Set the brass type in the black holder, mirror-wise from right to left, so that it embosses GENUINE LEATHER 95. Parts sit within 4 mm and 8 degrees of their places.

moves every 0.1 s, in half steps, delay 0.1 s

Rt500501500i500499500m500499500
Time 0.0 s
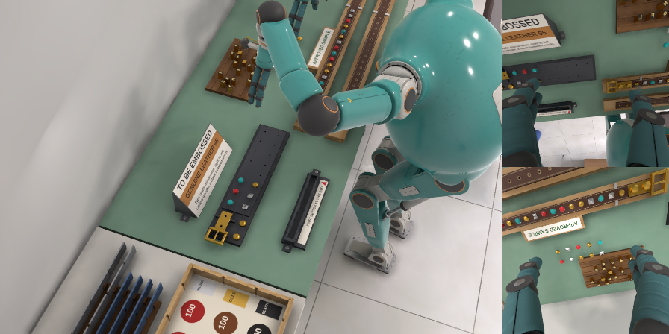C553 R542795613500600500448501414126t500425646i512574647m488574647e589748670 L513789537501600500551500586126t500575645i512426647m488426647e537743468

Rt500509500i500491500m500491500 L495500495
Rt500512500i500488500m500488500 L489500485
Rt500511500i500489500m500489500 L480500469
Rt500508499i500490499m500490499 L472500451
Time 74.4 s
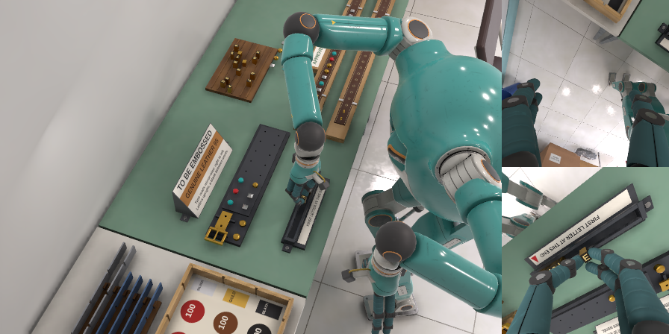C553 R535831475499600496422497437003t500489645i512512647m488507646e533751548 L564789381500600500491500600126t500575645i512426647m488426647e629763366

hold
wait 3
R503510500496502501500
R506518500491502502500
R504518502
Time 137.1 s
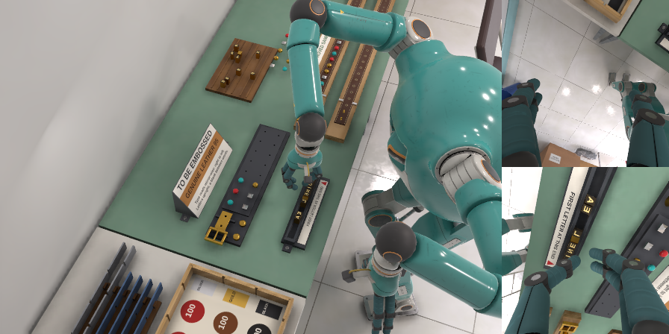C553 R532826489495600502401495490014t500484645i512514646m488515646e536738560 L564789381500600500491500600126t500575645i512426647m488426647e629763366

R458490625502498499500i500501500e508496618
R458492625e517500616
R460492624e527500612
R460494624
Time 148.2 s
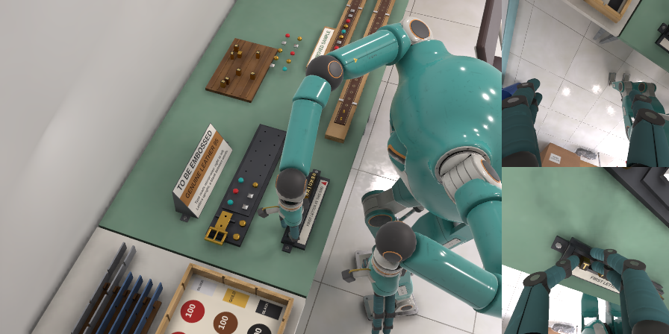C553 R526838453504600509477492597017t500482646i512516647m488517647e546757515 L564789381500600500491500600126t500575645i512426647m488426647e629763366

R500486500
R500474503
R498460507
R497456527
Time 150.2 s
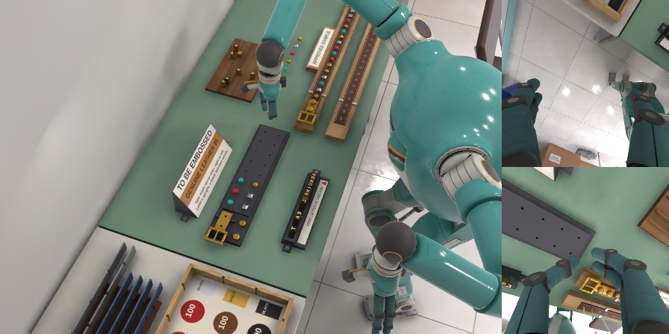C553 R515822547503600506481495598017t500482646i512517646m488517647e549734601 L564789381500600500491500600126t500575645i512426647m488426647e629763366

R485504625501502502500e554526580
R487506624500502500500e555536574
R487508624500502500500
R486510627
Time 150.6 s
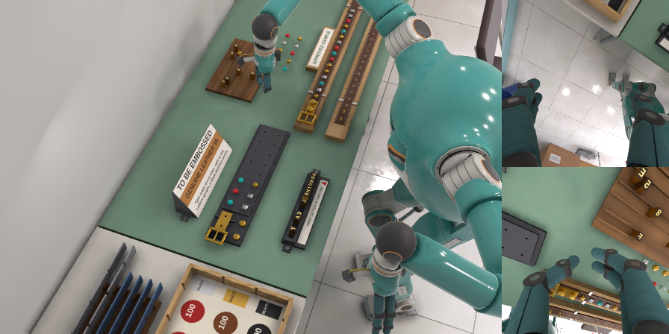C553 R511823574503600505482496598017t500482646i512517646m488517647e561742620 L564789381500600500491500600126t500575645i512426647m488426647e629763366

R485508625501502502500
R487512624
R485512622500502500500
R487514610
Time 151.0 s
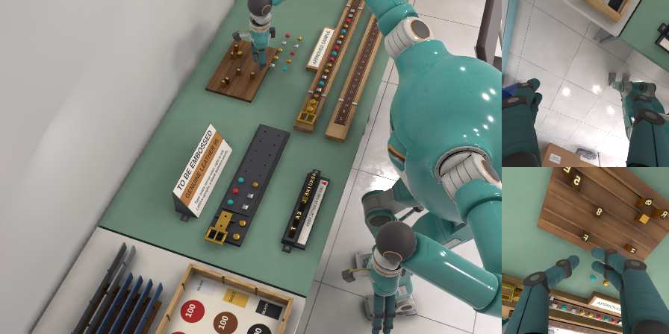C553 R508826601502600505484496599017t500482646i512517646m488517647e572749631 L564789381500600500491500600126t500575645i512426647m488426647e629763366

R490514589
R493516562501500502500
R495518534
R498518515e497496497
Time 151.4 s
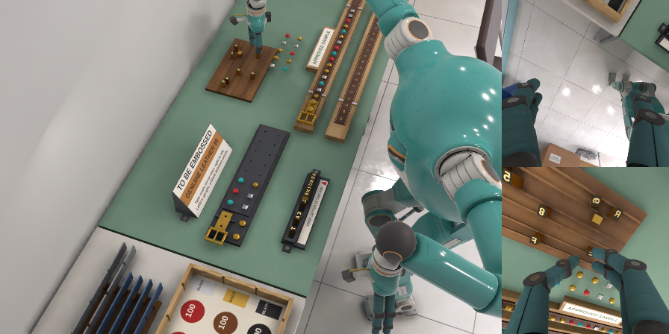C553 R506830622502600504484496599017t500482646i512517646m488517647e575752634 L564789381500600500491500600126t500575645i512426647m488426647e629763366

R498512504
R499504498
hold
hold
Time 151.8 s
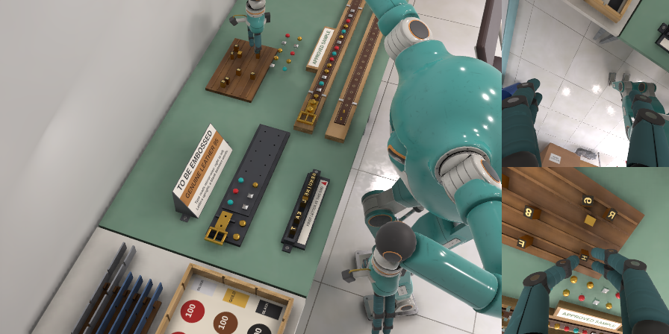C553 R505832623502600504485496599017t500482646i512517646m488517647e575751633 L564789381500600500491500600126t500575645i512426647m488426647e629763366

hold
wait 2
R502508499498502501500
R503518497
R502522499
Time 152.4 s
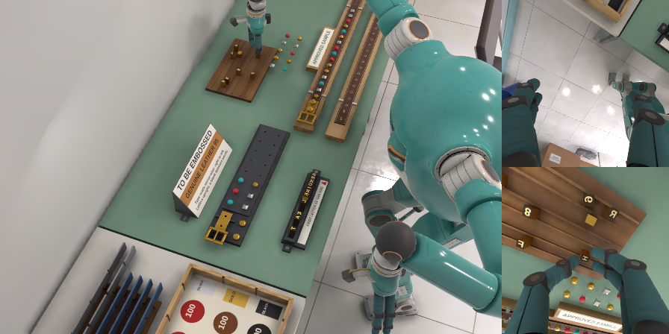C553 R506834623502600504485496599017t500482646i512517646m488517647e575752633 L564789381500600500491500600126t500575645i512426647m488426647e629763366

R500520500
R500518500
R500514500
Re500508503
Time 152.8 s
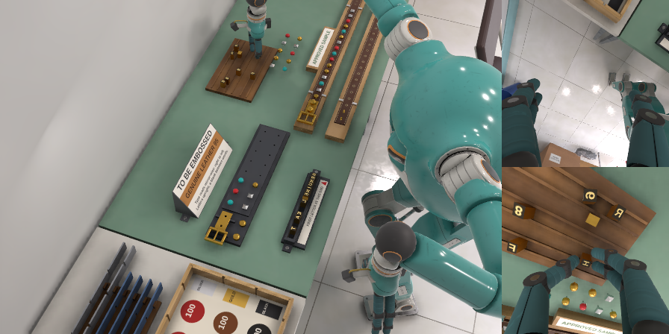C553 R506838622502600504485496599017t500482646i512517646m488517647e574752633 L564789381500600500491500600126t500575645i512426647m488426647e629763366

hold
hold
hold
Rt500504500i500496500m500495500
Rt500505500i500495500
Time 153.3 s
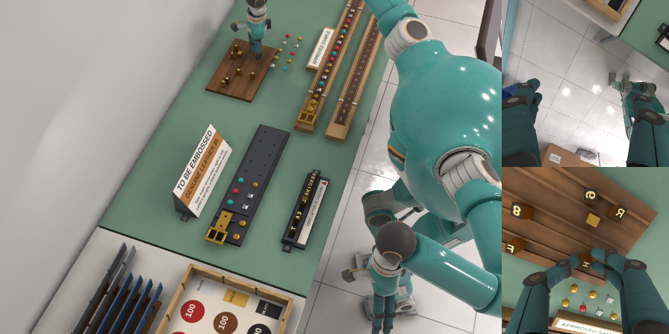C553 R506838622501600504485496599016t500483646i512516646m488516647e574753634 L564789381500600500491500600126t500575645i512426647m488426647e629763366

hold
Rt500504499i500498499m500497499
Ri500499499m500497498
R499500498t500504498i500498499m500495498
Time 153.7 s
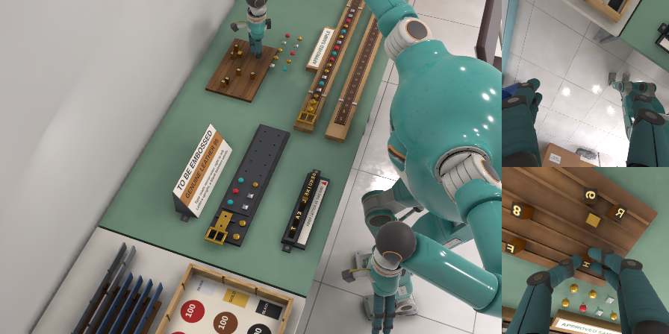C553 R506838622501600504485496599009t500487646i512512646m488514647e574753634 L564789381500600500491500600126t500575645i512426647m488426647e629763366

hold
Rt500503499
hold
R499500498
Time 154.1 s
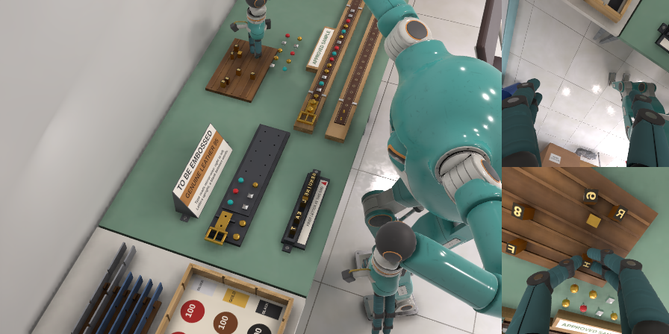C553 R506838622501600504485496599008t500487645i512510645m488513647e574753633 L564789381500600500491500600126t500575645i512426647m488426647e629763366

hold
R500492500
R500480500
R502464499
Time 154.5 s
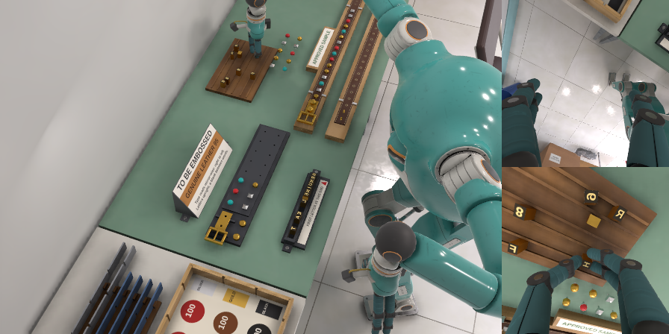C553 R506836622502600504485496599008t500487645i512510645m488513647e574753634 L564789381500600500491500600126t500575645i512426647m488426647e629763366

R502452493500498500500
R505448469500492500500
R507452438499486498500
R510468403499480498500
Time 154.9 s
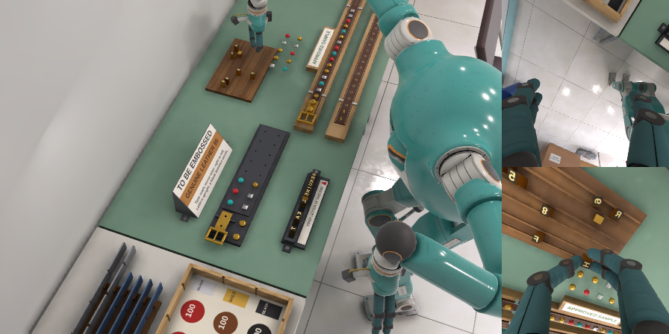C553 R506826617501600504481496598008t500487645i512510645m488513647e576752634 L564789381500600500491500600126t500575645i512426647m488426647e629763366

R513482379500476500500
R515488372500474500500e463480474
R514488371499470498500e457474466
R515490369497468500500e450476459
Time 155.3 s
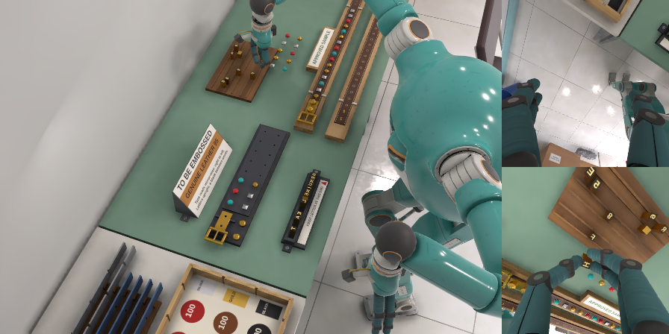C553 R510822588501600504460497592008t500487645i512510645m488513647e569747628 L564789381500600500491500600126t500575645i512426647m488426647e629763366

R515494369497468500500e445480453
R515494369497466500500e441476442
R515496369500462500500
R515496369498462501500
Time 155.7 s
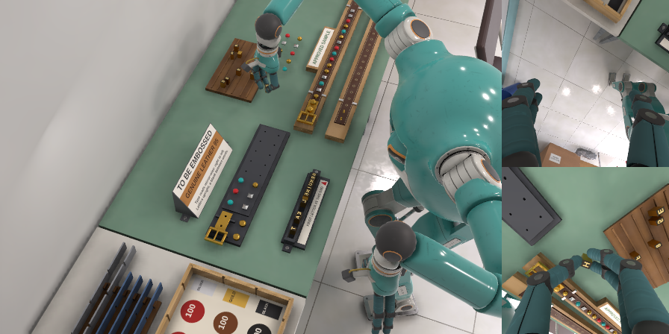C553 R513820559499600504437497578008t500487645i512510645m488513647e556742616 L564789381500600500491500600126t500575645i512426647m488426647e629763366

R517498371497462500500
R515500369499462498500e442488410
R515502369500462500500e447488400
R517502368498462501500e454492396
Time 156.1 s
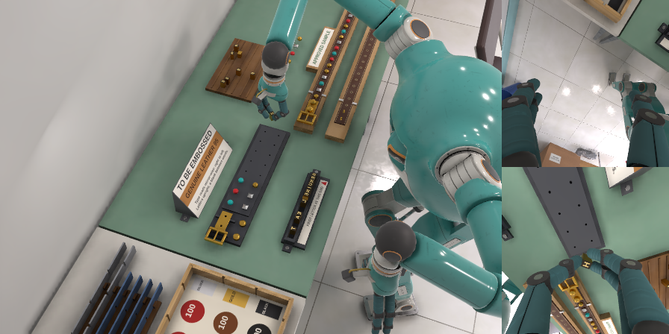C553 R517820534499600503420497560008t500487645i512510645m488513647e546740602 L564789381500600500491500600126t500575645i512426647m488426647e629763366

R517502371498462501500e460500394
R517504371500462500500e466506389
R517508371499464498500e475510386
R517510371497466500500
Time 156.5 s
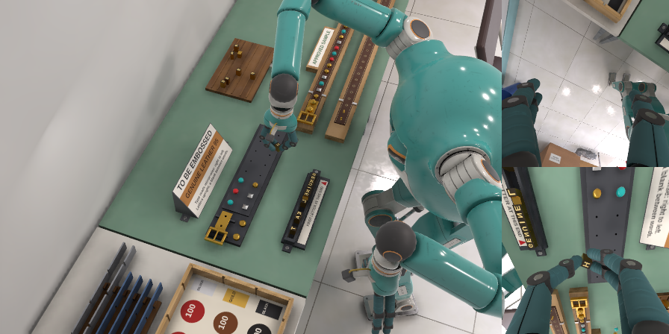C553 R520821506498600503406497534008t500487645i512510645m488513647e536740577 L564789381500600500491500600126t500575645i512426647m488426647e629763366

R517510371498466501500
R518510372500468503500
R518514372498470501500e509530380
R516516374500472500500e520534381
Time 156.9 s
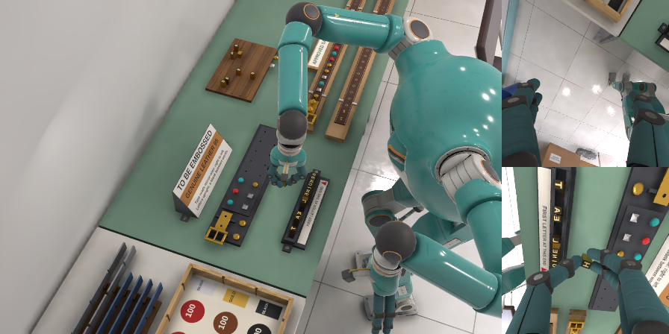C553 R524824474497600502400497507008t500487645i512510645m488513647e535747544 L564789381500600500491500600126t500575645i512426647m488426647e629763366

R516516376500476500500e532536382
R514516397498482501500
R509516423498486501500
R504518456498492501500
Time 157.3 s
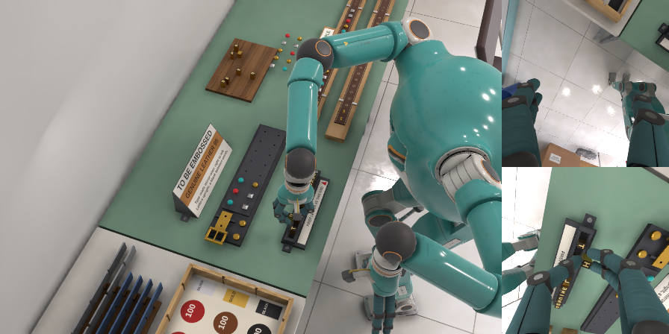C553 R527828451497600502400497492008t500487645i512510645m488513647e542755522 L564789381500600500491500600126t500575645i512426647m488426647e629763366

R501518477498496501500
R501514492498498501500
R500510497
hold
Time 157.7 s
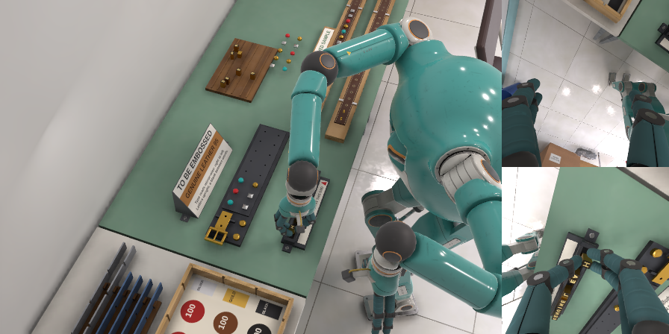C553 R528831448496600501401497490008t500487645i512510645m488513647e543758519 L564789381500600500491500600126t500575645i512426647m488426647e629763366

hold
hold
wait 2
R501508502498498501500
R501518502
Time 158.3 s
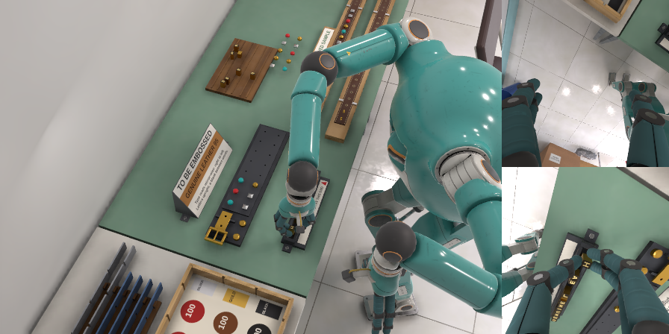C553 R528832448496600501401496489008t500487645i512510645m488513647e542758520 L564789381500600500491500600126t500575645i512426647m488426647e629763366

R500518503
R500514500
R500512500
R500514500500500503500
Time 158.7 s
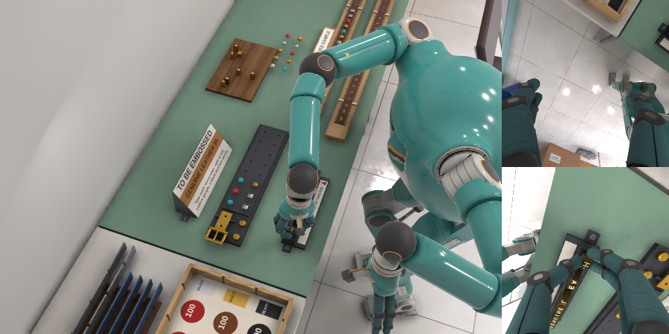C553 R528835448496600500401496489008t500487645i512510645m488513647e542760520 L564789381500600500491500600126t500575645i512426647m488426647e629763366

R498512501
R501512502500500500500
R501508504
R502502509
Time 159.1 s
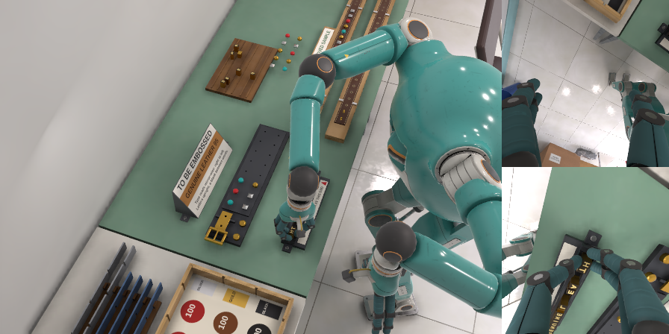C553 R528838449495600500401495489008t500487645i512510645m488513647e541761520 L564789381500600500491500600126t500575645i512426647m488426647e629763366

R503500513
R507500517
R509500522e493480519
R508500525e492482521
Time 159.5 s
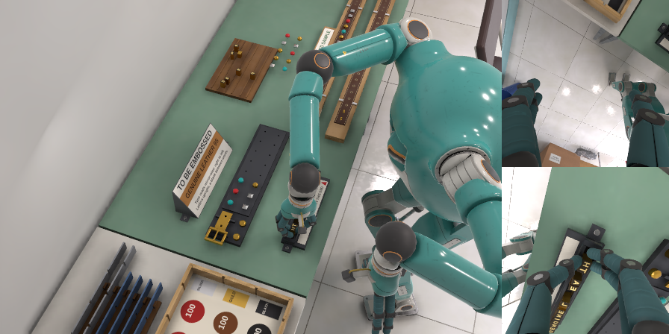C553 R529838452495600500401495489008t500487645i512510645m488513647e540758524 L564789381500600500491500600126t500575645i512426647m488426647e629763366

R508500525
R510500526
R510500526
R508500525
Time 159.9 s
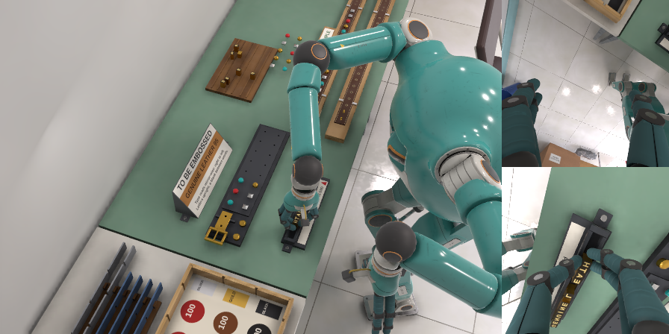C553 R531838457495600500401495489008t500487645i512510645m488513647e538756527 L564789381500600500491500600126t500575645i512426647m488426647e629764366

R507500520
R506500516
R503500513
R501500507
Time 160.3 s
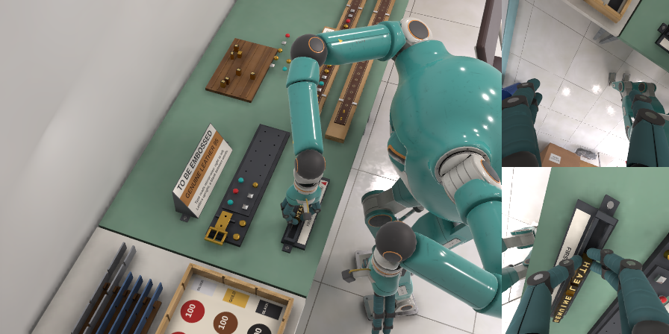C553 R533838462495600500401495489008t500487645i512510645m488513647e536754532 L564789381500600500491500600126t500575645i512426647m488426647e629764366

hold
hold
Rt500502499m500498499
R498500501t500501500m500500501
Rt500498500i500502500m500502500
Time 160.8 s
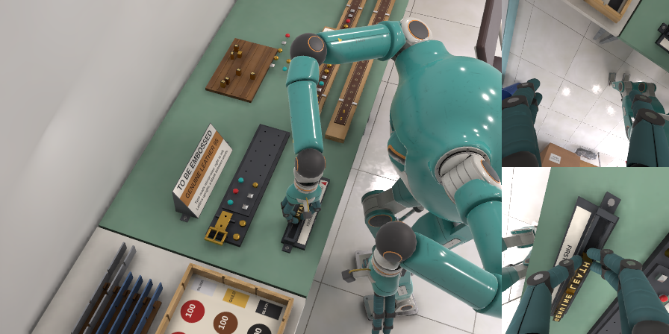C553 R533838462495600500401495489008t500487645i512510645m488513647e536754532 L564789381500600500491500600126t500575645i512426647m488426647e629764366

Rt500497500i500503500m500503500
Rt500497500i500504500m500503499
Rt500498500
Rt500498500
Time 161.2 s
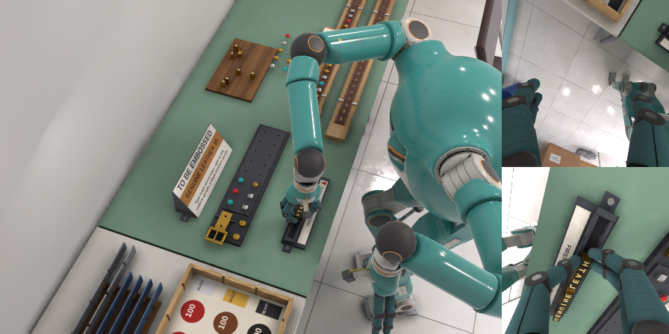C553 R533838462495600500401495489013t500484645i512513645m488516647e536754532 L564789381500600500491500600126t500575645i512426647m488426647e629764366

hold
hold
R498500501
R498494501i500501501
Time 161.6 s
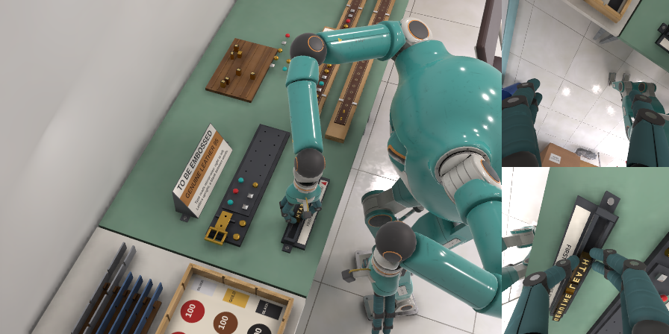C553 R532838462495600500401495489016t500482645i512514645m488517646e536754533 L564789381500600500491500600126t500575645i512426647m488426647e629764366

R500486500i500502501
R500472503
R498460507
R488456526e498468528
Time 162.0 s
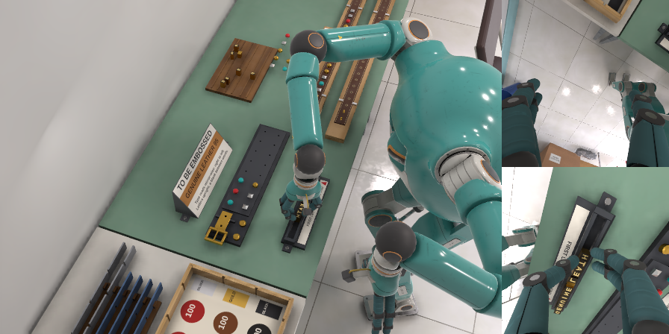C553 R532832463495600500401495489017t500482645i512516646m488517646e536751534 L564789381500600500491500600126t500575645i512426647m488426647e629764366

R475466557e491468553
R461476585500502500500e483476584
R452484606500504500500e484482602
R449486617e489486608
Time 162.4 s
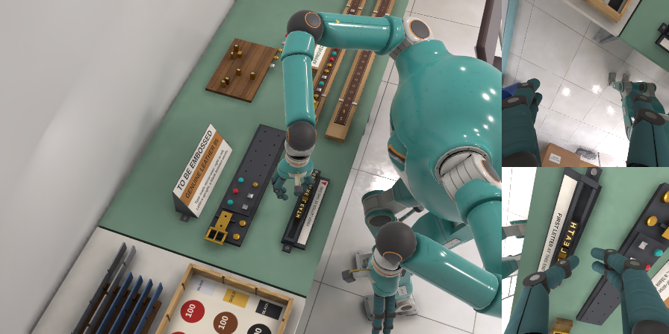C553 R524826480495600500401495490017t500482645i512516646m488517646e534746551 L564789381500600500491500600126t500575645i512426647m488426647e629763366

R450490622502504499500e497488612
R449490620502504499500
R447494621502504499500
R447498621503504500500
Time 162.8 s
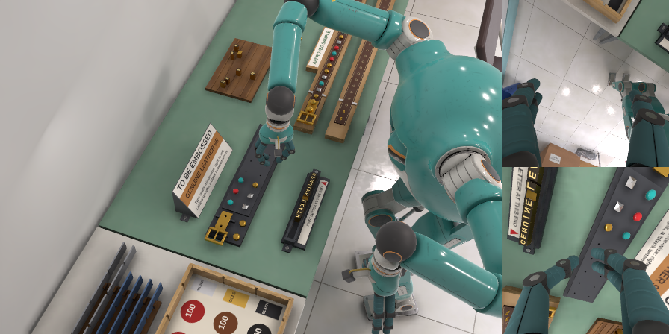C553 R515824503496600500400496492017t500482645i512516646m488517646e534744570 L564789381500600500491500600126t500575645i512426647m488426647e629763366

R447498621503504500500e523502592
R448498620502504499500e527502585
R448498620500504500500e530508583
R448502620500504500500e529512573
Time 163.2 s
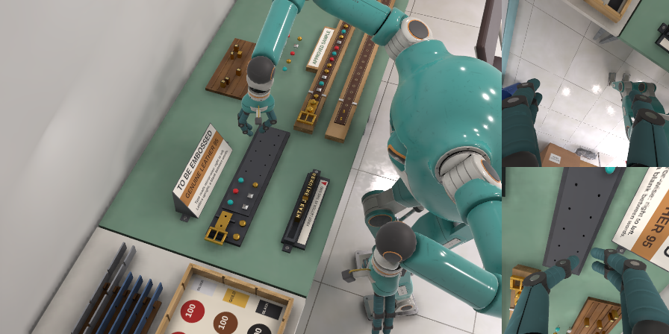C553 R502824533496600501400496496017t500482645i512516646m488517646e540746596 L564789381500600500491500600126t500575645i512426647m488426647e629763366

R448506620502504499500e529514563
R447508621503504500500e526516554
R448508620503504500500e525516547
R448510620e519518537
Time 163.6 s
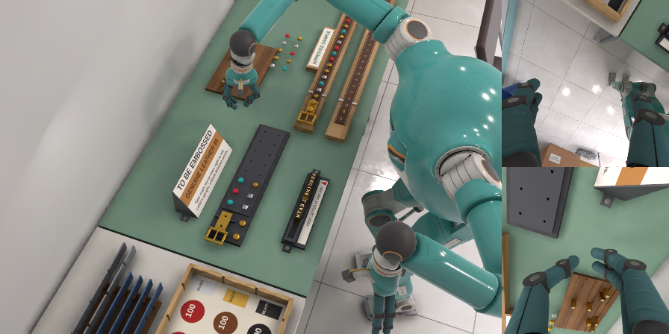C553 R490825560496600501400496499017t500482645i512516646m488517646e546749608 L564789381500600500491500600126t500575645i512426647m488426647e629763366

R450514619500502500500e516518531
R456514608500504500500
R465514584
R475516557
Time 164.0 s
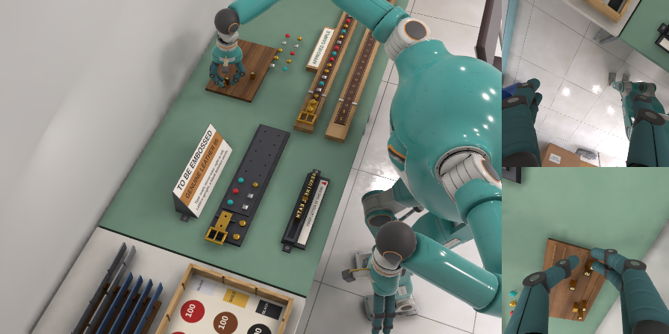C553 R481828583497600501400497501017t500482645i512516646m488517646e548754613 L564789381500600500491500600126t500575645i512426647m488426647e629763366

R485518532
R493518514
R497512503
R500506500
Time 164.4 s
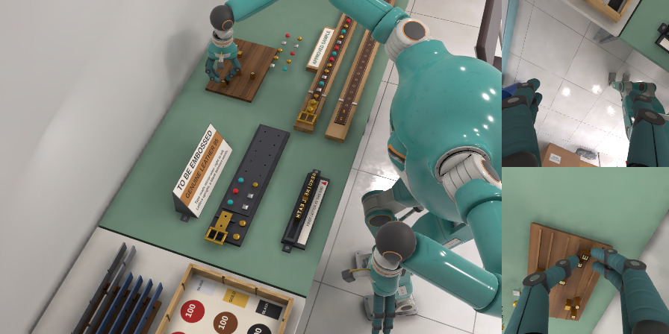C553 R479832587497600501400497501017t500482645i512516646m488517646e548756614 L564789381500600500491500600126t500575645i512426647m488426647e629763366

R500502500
hold
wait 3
R500508500
R501516502501502502500
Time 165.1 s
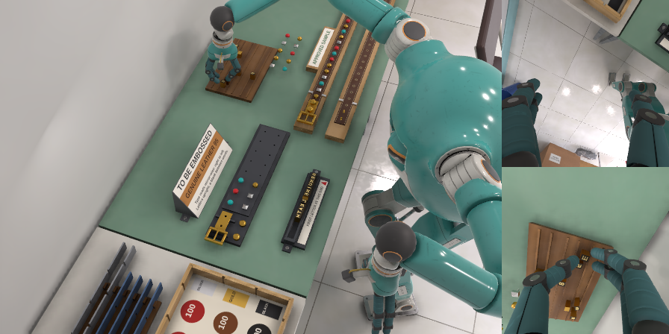C553 R479832587497600501400497501017t500482645i512516646m488517646e548756614 L564789381500600500491500600126t500575645i512426647m488426647e629763366

R500520503
R500520503
R500518500
R502512499
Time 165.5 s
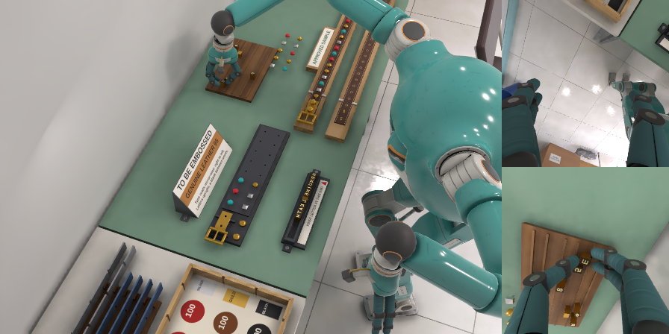C553 R479837588496600502400496502017t500482645i512516646m488517646e547758614 L564789381500600500491500600126t500575645i512426647m488426647e629763366

R500506500
R500502500
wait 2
Rt500504500i500496500m500496500
Rt500505500m500495500
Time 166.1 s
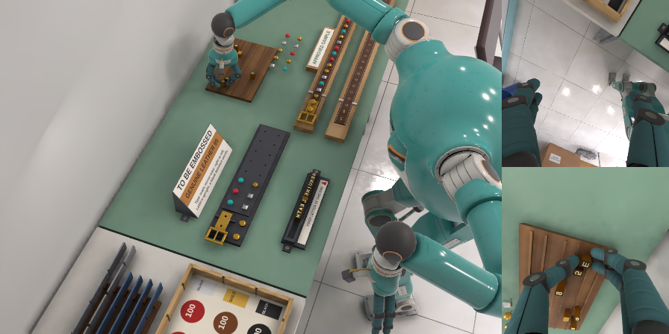C553 R479838588496600502400496502016t500483645i512516646m488517646e547758614 L564789381500600500491500600126t500575645i512426647m488426647e629763366

Ri500496500
Rt500502499m500498499
Rt500503498i500498499m500498499
Rt500504498i500498499m500497499
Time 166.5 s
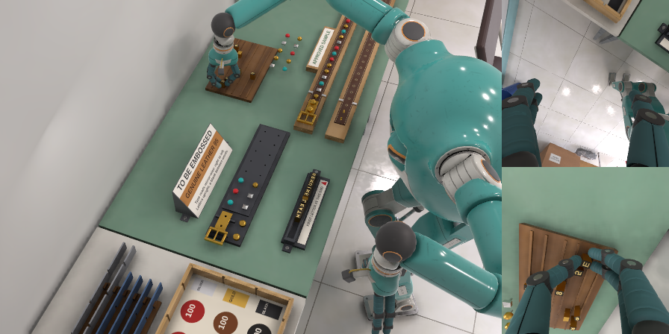C553 R479838588496600502400496502010t500486645i512512646m488514646e547758614 L564789381500600500491500600126t500575645i512426647m488426647e629763366

hold
R502500499t500503500
Rt500502500m500496499
hold
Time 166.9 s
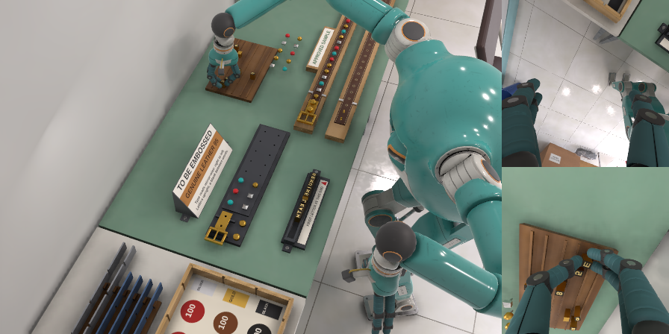C553 R479838587496600502400496502008t500487645i512511646m488514647e547758614 L564789381500600500491500600126t500575645i512426647m488426647e629763366

R502498499
R502492499
R500480500
R500464500e503480497
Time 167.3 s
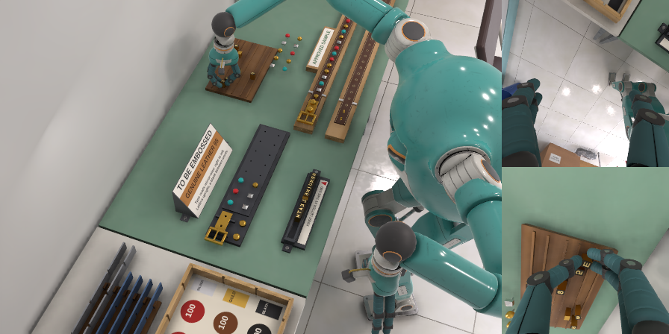C553 R479836587496600502400496502008t500487645i512511646m488514647e548758614 L564789381500600500491500600126t500575645i512426647m488426647e629763366

R503452495
R512450471
R522454443500498497500
R534468414
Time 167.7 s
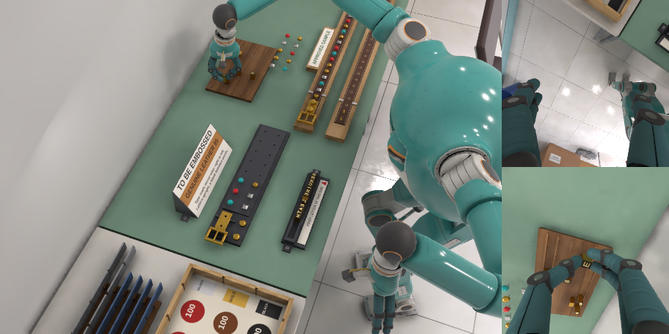C553 R481826583496600502400496501008t500487645i512511646m488514647e549753614 L564789381500600500491500600126t500575645i512426647m488426647e629763366

R542482394500498500500e490476477
R546488385500496500500
R546492382500496500500
R546496382
